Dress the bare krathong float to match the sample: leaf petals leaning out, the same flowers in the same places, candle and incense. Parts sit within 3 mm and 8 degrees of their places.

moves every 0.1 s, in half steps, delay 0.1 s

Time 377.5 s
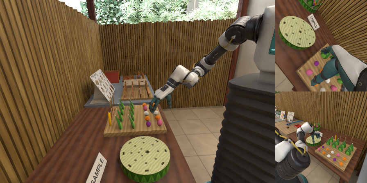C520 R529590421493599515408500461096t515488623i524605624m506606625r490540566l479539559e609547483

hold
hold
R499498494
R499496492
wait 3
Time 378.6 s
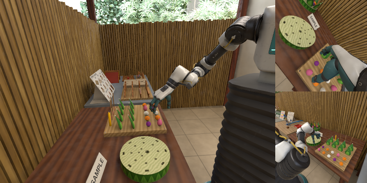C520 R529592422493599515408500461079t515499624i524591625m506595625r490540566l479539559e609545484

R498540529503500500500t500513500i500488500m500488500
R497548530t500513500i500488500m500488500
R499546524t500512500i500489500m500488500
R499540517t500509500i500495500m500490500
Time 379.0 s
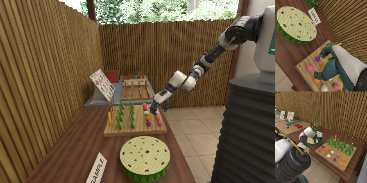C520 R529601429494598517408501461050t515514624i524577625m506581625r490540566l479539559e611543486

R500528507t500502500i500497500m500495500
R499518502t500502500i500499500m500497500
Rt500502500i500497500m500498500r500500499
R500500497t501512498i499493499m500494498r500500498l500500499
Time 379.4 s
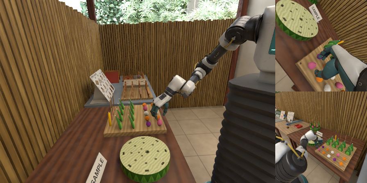C520 R529606430494598516408500461041t515518624i524574625m506575625r490540566l479539559e614546484

Rt500504499i500498499m500498499r500500499l500499500
Rt500499500i500502500m500501500
Rr500500501l500500501
R500504497
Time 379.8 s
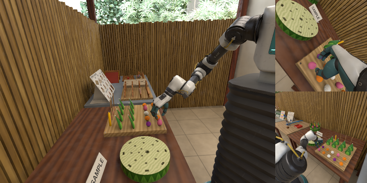C520 R529606430493598516408500461037t515521624i524573625m506573625r490540565l479539559e614546484

R501512498
R501526498
R501536498499500502500
R501538496
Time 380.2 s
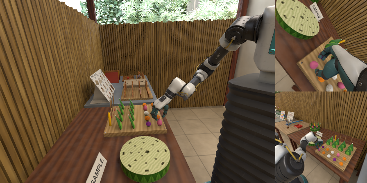C520 R529611431493598516408500461039t515520624i524574625m506574625r490540566l478539560e617551480

R500536497t500505500i500495500m500496500
R500526497
R501516498t500505500i500495500m500496500
Rt500504500i500495500m500496500
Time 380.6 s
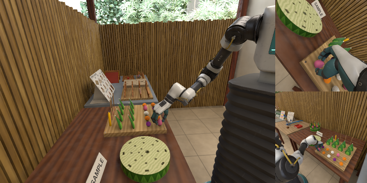C520 R529617430493598516408500461030t515524624i524569625m506570625r490540566l478539560e620555476

Rt500504500i500495500m500496500
Rt500499500i500495500m500496500
Rt500501500i500499500m501500500
Rt500507498i499498499m500499499r500500499l501500499
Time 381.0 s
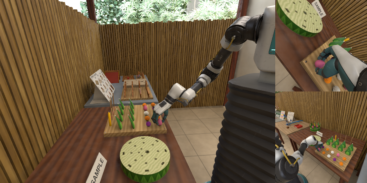C520 R529618430493598516408499461028t515524625i524566626m506567625r490540566l478539560e621555475

Rt501513498i499497499m500498499r500500497l501500497
R498498499t501513497i499495498m500496498
Ri499494498m500494498r500500497
Ri499493498r500500497l501500498
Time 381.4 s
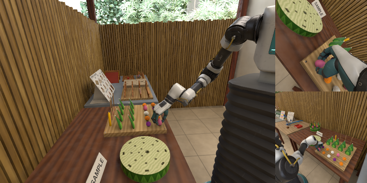C520 R529618431493598516408500461025t515527624i524566625m506568625r490540563l479539557e620555476

Rl501500498
Rr500500497l500500498
Rr500500497l500500498
hold
Rr500501497l500501498
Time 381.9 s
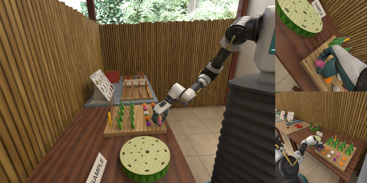C520 R529618431493598516408500461025t515526624i524566625m506567625r490540559l479539554e620555476

R500496497
R500490497
R500480497r499501499l500501499
R501472498
R500462497
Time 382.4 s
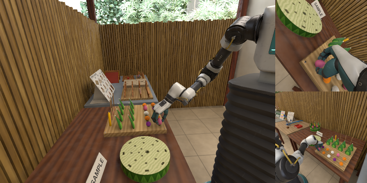C520 R529615431493598516408500461025t515526624i524566625m506567625r490541557l478541552e619553478

R498456493t502511498r500502499l500501499
R496452479501494498500
R492454461501488498500
R488460437502480501500
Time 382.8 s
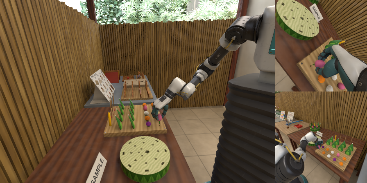C520 R528606428493598516409500458025t515526624i524566625m506567625r490543556l478542551e614549481

R482472413502472501500
R479480393502466501500
R476484383502462501500
R475488382503460502500
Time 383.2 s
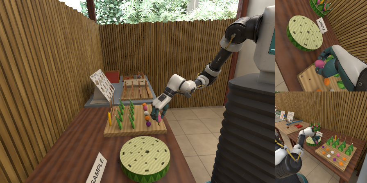C520 R524601409488598515420500440025t516526625i524566625m506567625r490543556l478542551e613566457

R475490385503460502500
R476490393502464501500
R480492401500466503500
R483498417500470503500
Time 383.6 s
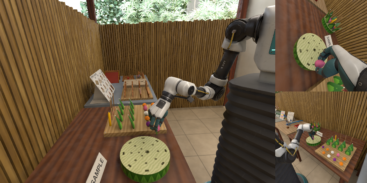C520 R518599386484598513439500421025t516526625i524566625m506567625r490543556l478542551e607573430

R488508433499476502500
R493518454499484502500
R496526472500492500500
R498524486500496500500
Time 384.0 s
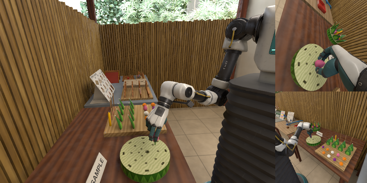C520 R516602373481598510453500412025t516526625i524566625m506567625r490543556l478542551e605573420

R501518496
R501508498
R503502500t501512497i500494499m500496499
hold
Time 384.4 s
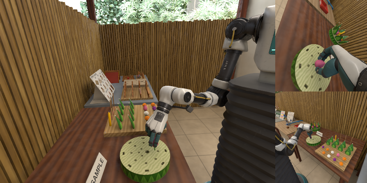C520 R515606372481598510454500411025t516526625i524566625m506567625r490543556l478542551e605573419

hold
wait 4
R503496500
hold
hold
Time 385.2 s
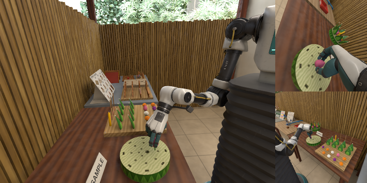C520 R516606372481598510454499411025t516527624i525566625m506567625r490543556l478542551e605573420

hold
R503498500
R507500500
R512500501
R513500500
R510500500
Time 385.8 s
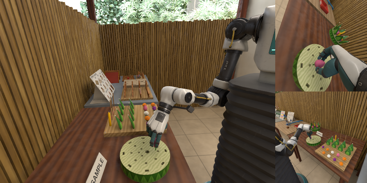C520 R517606372481598510454499411025t516527624i525566625m506567625r490543556l478542551e607574420

R510502500
hold
R506500499
hold
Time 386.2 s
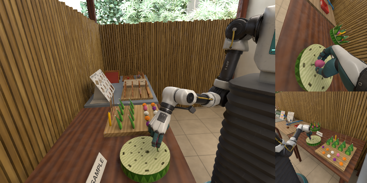C520 R518607373481598510454499411025t516527624i525566625m506567625r490543556l478542551e608574420

R504500498
R504502498
R503504500
R501504498
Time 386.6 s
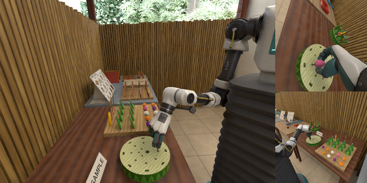C520 R519608373481598510454500411025t516527624i525566625m506567625r490543556l478542551e609574420

R501502498
R501502498
R501504498
R501506498
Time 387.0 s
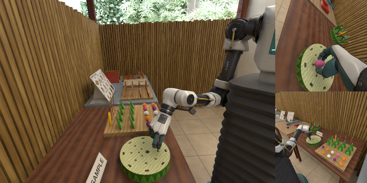C520 R519609373481598510454499411025t516527624i525566625m506567625r490543556l478542551e609574420

R501506498
R500508500
R500508500
R501508498
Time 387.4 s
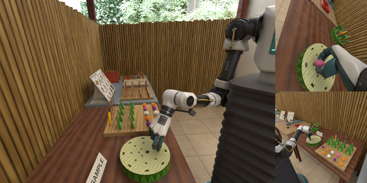C520 R519611373481598509454499411025t516527624i525566625m506567625r490543556l478542551e609574421

R501506498
R501506498
hold
hold
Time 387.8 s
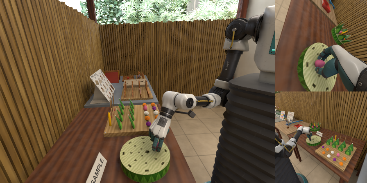C520 R519613373481598510454500411025t516527624i525566625m506567625r490543556l478542551e609574420

Rt502511497
Rt501505499i499497500m500498500
Rt500499500i500501500m500501500
Rt500497500i500502500m500502500
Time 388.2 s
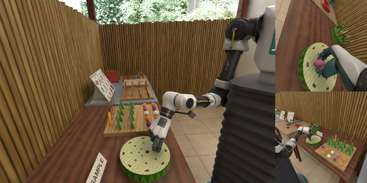C520 R519613373481598509454499411027t516526624i524567626m506568625r490543556l478542551e610574420

Rt500496500i500504500m500504500
Rt500494500i500507500m500507500r500499502l500499502
Rm500504500r500499504
Rt499497500i499503500r500497505l501498506
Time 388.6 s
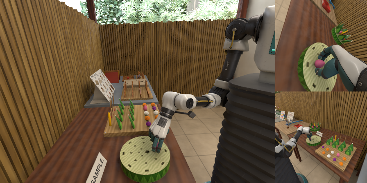C520 R519613373481598510454499411038t516520624i525573626m506574625r490542558l478541552e610574420

Rr500499506l501499503
R501496498r500500504l501497504
Rr500500504l501499503
R501492498r500500502
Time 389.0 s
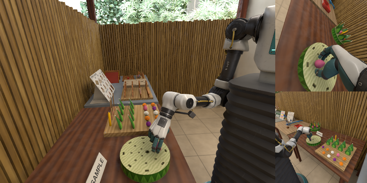C520 R519613373481598510454500411040t515519624i524574626m506574625r490541564l479538557e609574420

R501488498r500500502
R501480498l500500501
R501468498r500500501l500500501
R502458501
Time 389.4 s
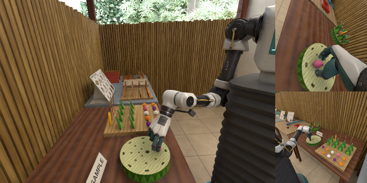C520 R519609373481598510454499411040t515519624i524574626m506574625r490541566l479539559e609574420

R501450506500502500500
R497448520500506500500
R494448544500512500500i500501500m500501500
R491460574500520500500t500499500
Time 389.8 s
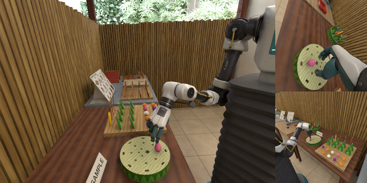C520 R518599378481598510450499414040t515519624i524574626m506574625r490541566l479539559e607573425

R486472603500526497500
R484486619498530496500
R484498626500534497500
R484510622498534499500
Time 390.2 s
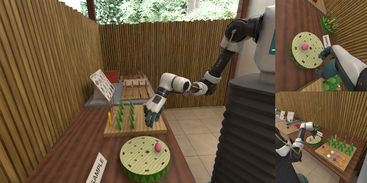C520 R515596402485598513432500427041t515519624i524575626m507575625r490541566l479539559e603565456

R485520615498532499500
R487528599498526499500
R489532580498522499500
R490536558500516500500
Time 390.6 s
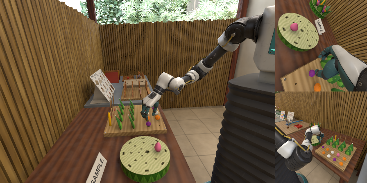C520 R512602424489598514419500442041t515519624i524575626m507575625r490541566l479539559e601548479

R495536536500510500500
R499530517501506498500
R501520506
R498510499
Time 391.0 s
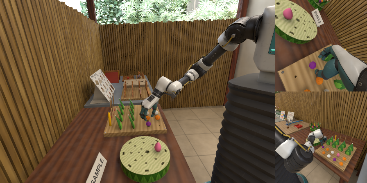C520 R511608430491598515416500446041t515519624i524575626m507575625r490541566l479539559e603549479

hold
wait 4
R500496497
hold
hold
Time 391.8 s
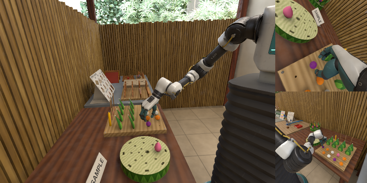C520 R511609430491598515416500446041t515519624i524575626m507575625r490541566l479539559e603550478

R500498497
R500504497
R500510497
R501520496
R502530497
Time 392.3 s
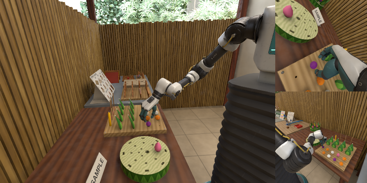C520 R511611430491598515416500446041t515519624i524575626m507575625r490541566l479539559e604552476

R501534498
R501530498t500505500i500493500m500495500
R500520497
R500510497t500505500i500493500m500495500
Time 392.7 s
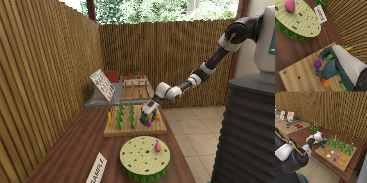C520 R511618429491598515416500446037t515521624i524572626m506572625r490541566l479539559e606557471

R501504498t500505500i500493499m500495500
Rt500504500i500493500m500495500
Rt500504500i500494500m500495500
Rt500499500i500500499m500495500
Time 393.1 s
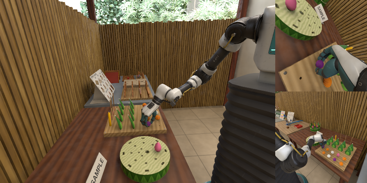C520 R511619429491598515416500446026t515525625i524564626m506567626r490541566l479539559e606557471

Rt500505499i500498499m500499499
Rt501510497i499496498m500498498r500500498l500501498
Rt501514497i499494499m500497498r500500497l501500497
R501492498m499495498
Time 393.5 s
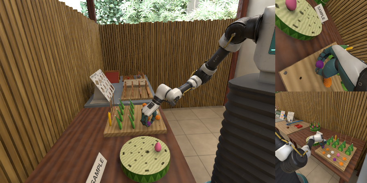C520 R511619429491598515416500446024t515526624i524563625m507566625r490541565l479539558e606557471

R501484498r500500497l501501497
R501474498t501510498i499493498r500500497l501500498
R500464497m500494498l500500498
R497452490499498502500r500500497l500500498
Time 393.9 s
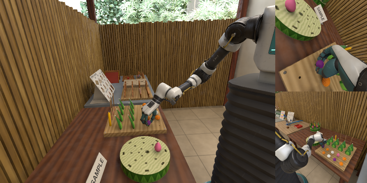C520 R511616429491598515416500446023t515527624i524563626m506566625r490540561l479540555e605554474

R499446479
R497444455500494500500t501511497r500501497l500501498
R492446428502490501500
R490454401502486501500
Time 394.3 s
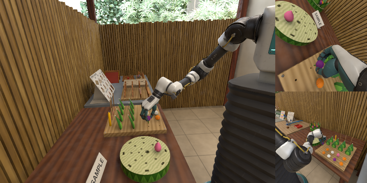C520 R511605423489598514418499443023t515526624i524563625m506566625r490541558l479540553e602555472

R488464382502484501500r499501498l500501499
R486472371499482502500
R486480368499482502500
R486488371500482503500
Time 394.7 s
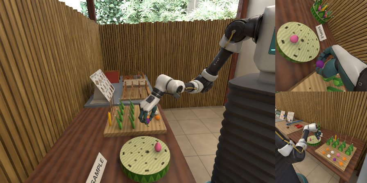C520 R508598398486598513425498434023t515526624i524563625m506566625r490542557l478541552e599570440

R488496372500484503500
R488502377499484502500
R488508387499484502500
R492516405500486503500
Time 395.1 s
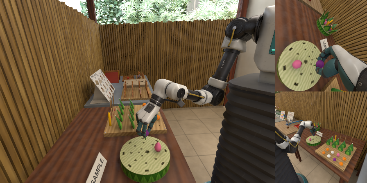C520 R504598371484598511434498425023t515526624i524563625m506566625r490542556l478541551e597570412

R495524425500490503500
R498530450499494502500
R499530472499496502500
R501522486
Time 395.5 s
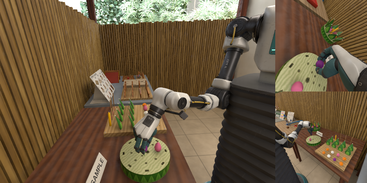C520 R502604357483598510439497421023t515526624i524563625m506566625r490542556l478541551e596568402

R502512494
R503504500499500502500
hold
hold
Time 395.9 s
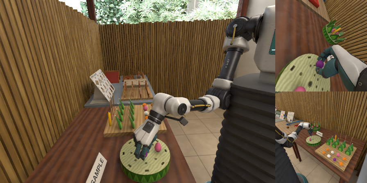C520 R502607356482598509440496420023t515526624i524563625m506566625r490542556l478541551e597569402

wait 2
Rt500511498m500496499r500501499l500501499
R504498501
hold
R503496500
